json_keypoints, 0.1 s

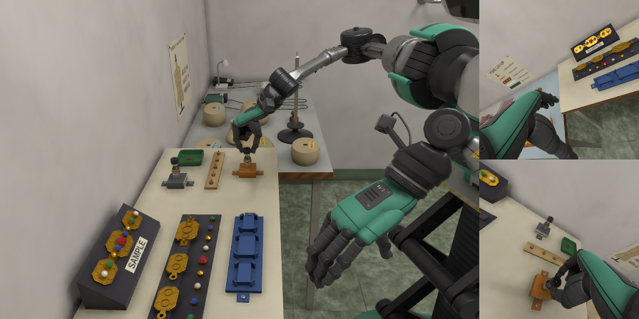R 463 -400 902, 0 0 -100, 86 -51 0, 8, tips 15 29 124, 16 62 126, 6 43 74, -10 40 66, -22 39 60. L 457 180 993, 0 0 -100, -100 0 0, 96, tips 15 12 123, 21 -106 124, 4 -106 125, -12 -107 122, -28 -104 102. Base. Camera 696 551 1388, -19 -86 -47, -97 24 -5
{"right": {"points": [463.4, -400.2, 1022.3, 451.1, -392.5, 902.4, 475.4, -406.8, 902.3], "thumb": [14.7, 29.3, 124.3], "index": [15.6, 61.7, 126.3], "middle": [6.4, 43.3, 74.3], "ring": [-10.1, 40.1, 66.0], "little": [-21.6, 38.7, 59.8]}, "left": {"points": [456.8, 179.9, 1112.7, 398.9, 179.9, 992.7, 514.9, 179.9, 992.8], "thumb": [15.1, 12.0, 123.1], "index": [21.1, -105.7, 124.2], "middle": [4.0, -106.2, 125.3], "ring": [-12.5, -106.9, 121.5], "little": [-28.1, -104.4, 102.2]}, "base": [0.0, 0.0, 0.000]}

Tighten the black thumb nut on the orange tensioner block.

{"right": {"points": [463.6, -398.9, 1022.0, 457.8, -390.5, 902.0, 468.2, -407.6, 902.0], "thumb": [15.7, 39.4, 121.8], "index": [17.0, 51.2, 122.2], "middle": [6.4, 43.3, 71.8], "ring": [-10.1, 40.0, 64.0], "little": [-20.6, 39.2, 57.8]}, "left": {"points": [457.0, 180.1, 1112.5, 399.1, 180.1, 992.5, 515.1, 180.1, 992.6]}, "base": [0.0, -0.1, 0.000]}
